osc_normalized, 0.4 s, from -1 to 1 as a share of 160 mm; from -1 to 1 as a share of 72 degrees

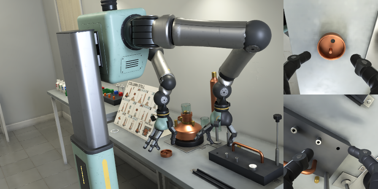R 360 -279 110, -4 5 -100, -56 82 6, 57, tips 0 -38 145, 23 102 129, 0 37 146, -23 103 129. L 245 -29 57, -2 0 -100, 100 -4 -2, 66, tips 0 43 145, 23 -102 129, 0 -41 146, -23 -102 129. Base. Camera -519 -1119 674, 50 83 -26, 83 -54 -11

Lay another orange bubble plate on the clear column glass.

[0.061, -0.100, -0.107, 0.000, -0.001, -0.012, 0.08, 0.000, 0.000, 0.000, 0.000, 0.000, 0.000, 0.000, 0.000, 0.000, 0.000, 0.000, 0.000, 0.000, 0.000, 0.000, 0.000, 0.000, 0.000, -0.06, 0.000, 0.000, 0.000, 0.000, 0.000, 0.000, 0.000, 0.000, 0.000, 0.000, 0.000, 0.000, 0.000, 0.000, 0.000]
